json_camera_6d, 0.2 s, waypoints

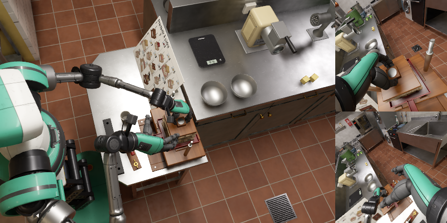R -19 53 956, 29 -44 85, 82 57 2, 96, tips 15 -12 123, 21 106 124, 4 106 125, -13 107 122, -28 104 102. L 61 45 1317, -2 59 81, -95 25 -20, 37, tips 15 -21 124, 24 -72 126, 6 -73 125, -10 -43 56, -22 -42 51. Base. Camera 1424, 9 -42 -90
{"right": {"position": [-0.019, 0.053, 0.956], "rotation": [0.488, -0.694, -0.529, 0.824, 0.566, 0.018], "gripper": 0.096, "thumb": [0.015, -0.012, 0.123], "index": [0.021, 0.106, 0.124], "middle": [0.004, 0.106, 0.125], "ring": [-0.013, 0.107, 0.122], "little": [-0.028, 0.104, 0.102]}, "left": {"position": [0.061, 0.045, 1.317], "rotation": [0.321, 0.768, -0.554, -0.947, 0.250, -0.201], "gripper": 0.037, "thumb": [0.015, -0.021, 0.124], "index": [0.024, -0.072, 0.126], "middle": [0.006, -0.073, 0.125], "ring": [-0.010, -0.043, 0.056], "little": [-0.022, -0.042, 0.051]}, "base": [0.000, 0.000, 0.000]}

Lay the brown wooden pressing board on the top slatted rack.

{"right": {"position": [-0.020, 0.053, 0.956], "rotation": [0.488, -0.694, -0.529, 0.824, 0.566, 0.018], "gripper": 0.096, "thumb": [0.015, -0.012, 0.123], "index": [0.021, 0.106, 0.124], "middle": [0.004, 0.106, 0.125], "ring": [-0.013, 0.107, 0.122], "little": [-0.028, 0.104, 0.102]}, "left": {"position": [0.061, 0.045, 1.318], "rotation": [0.320, 0.768, -0.554, -0.947, 0.249, -0.202], "gripper": 0.041, "thumb": [0.015, -0.018, 0.124], "index": [0.023, -0.075, 0.125], "middle": [0.006, -0.075, 0.125], "ring": [-0.010, -0.043, 0.056], "little": [-0.022, -0.042, 0.051]}, "base": [0.000, 0.000, 0.000]}
